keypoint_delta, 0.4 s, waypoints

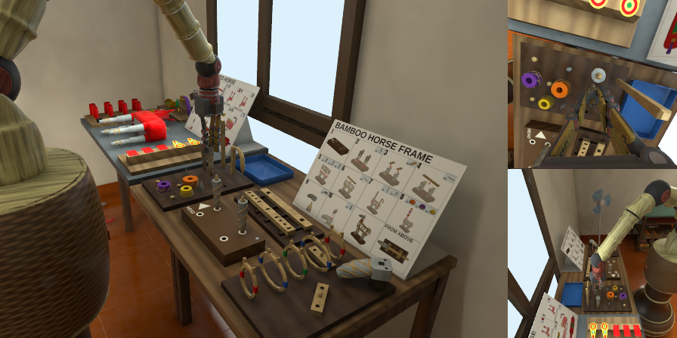R -142 472 1208, 0 100 -1, 66 1 75, 23. Base. Camera 1320, 1 42 91, 100 -2 0

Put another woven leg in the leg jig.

R504411482503500503496499497 B500500500
